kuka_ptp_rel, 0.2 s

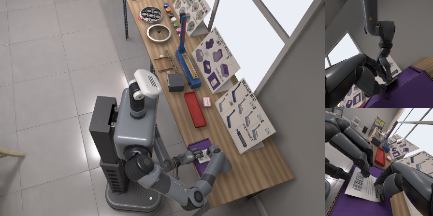R joints 57 30 -81 79 108 -40 -59, 483 62 885, -8 12 -99, -14 98 13, 0, tips 16 45 122, 24 53 125, 6 52 123, -13 51 121. L joints -5 5 -63 90 86 91 -84, 410 24 913, 71 40 -58, -51 -27 -82, 34, tips 17 -22 123, 26 -72 125, 6 -72 124, -15 -72 121. Torso joints 818. Base. Camera 145 -560 2458, 1 51 -86, 99 9 6

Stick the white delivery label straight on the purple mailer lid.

L: PTP_REL {A1 -0.32, A2 -0.17, A3 -0.39, A4 0.00, A5 -0.35, A6 0.32, A7 -0.03}
L: GRIP(34.1)
